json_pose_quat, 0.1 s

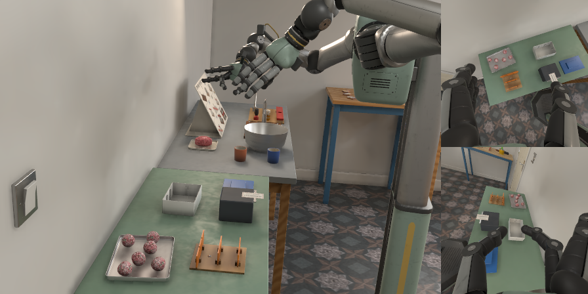R 551 -78 375, 6 91 -41, 94 10 34, 24, tips 0 -22 145, 23 103 129, 0 20 146, -23 103 129. L 379 435 496, 60 -5 -80, -22 -97 -11, 126, tips 0 76 145, 23 -74 147, 0 -74 147, -23 -74 147. Base. Camera 167 1755 754, 21 -93 -31, -97 -23 5
{"right": {"position": [0.551, -0.078, 0.375], "rotation": [0.290, -0.491, -0.681, -0.459], "gripper": 0.024, "thumb": [0.000, -0.022, 0.145], "index": [0.023, 0.103, 0.129], "middle": [0.000, 0.020, 0.146], "ring": [-0.023, 0.103, 0.129]}, "left": {"position": [0.379, 0.435, 0.496], "rotation": [0.017, -0.941, 0.122, -0.317], "gripper": 0.126, "thumb": [0.000, 0.076, 0.145], "index": [0.023, -0.074, 0.147], "middle": [0.000, -0.074, 0.147], "ring": [-0.023, -0.074, 0.147]}, "base": [0.000, 0.000, 0.000]}

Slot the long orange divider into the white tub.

{"right": {"position": [0.551, -0.077, 0.375], "rotation": [0.289, -0.491, -0.682, -0.459], "thumb": [0.000, -0.023, 0.145], "middle": [0.000, 0.020, 0.147]}, "left": {"position": [0.379, 0.436, 0.496], "rotation": [0.016, -0.941, 0.122, -0.317]}, "base": [0.014, 0.055, 0.049]}
